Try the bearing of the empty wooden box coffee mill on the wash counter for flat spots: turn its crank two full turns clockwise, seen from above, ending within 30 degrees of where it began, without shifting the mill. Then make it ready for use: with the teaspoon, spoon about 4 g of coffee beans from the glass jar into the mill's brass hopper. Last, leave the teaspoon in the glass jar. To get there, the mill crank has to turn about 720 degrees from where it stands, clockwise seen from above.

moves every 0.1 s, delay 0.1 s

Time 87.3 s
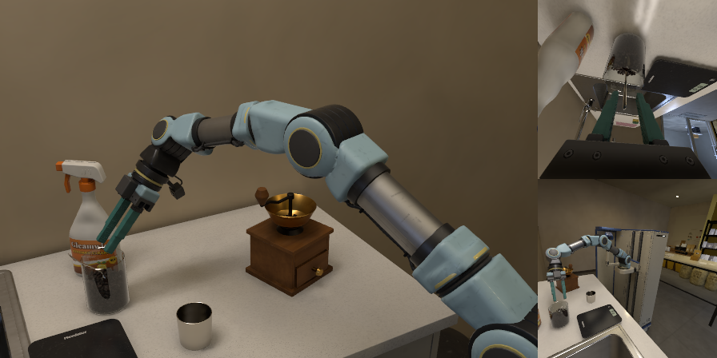C525 R421654504447579469555504417032e522583467

R515480498508500485518
R515480498508501484500
R514482497509501484518
R513483497509500485500
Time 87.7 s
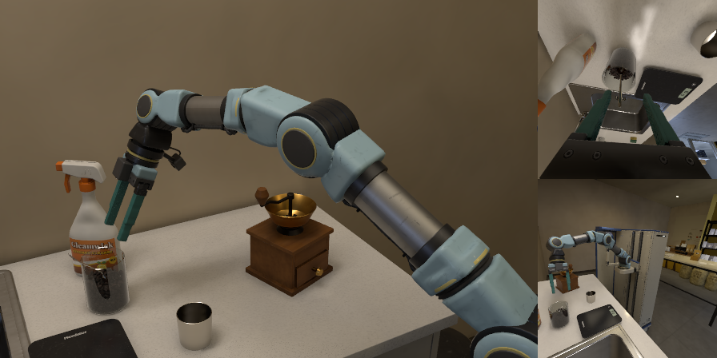C525 R427646504466592480555502417059e519580460

R512484498508500487512
R511486498506501489500
R507490499504500493500
R503495499
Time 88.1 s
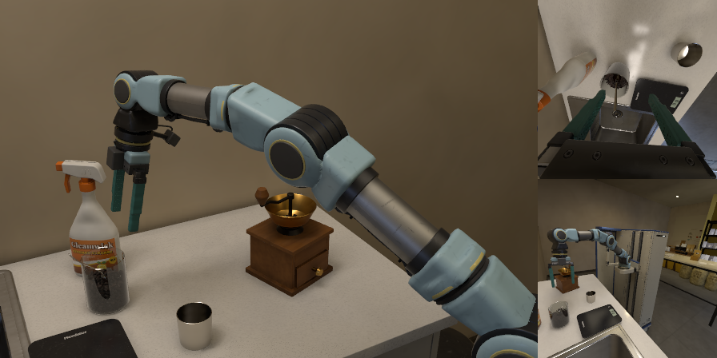C525 R432640504483598491555502417079e514581455

R502499500500500499500
hold
hold
hold
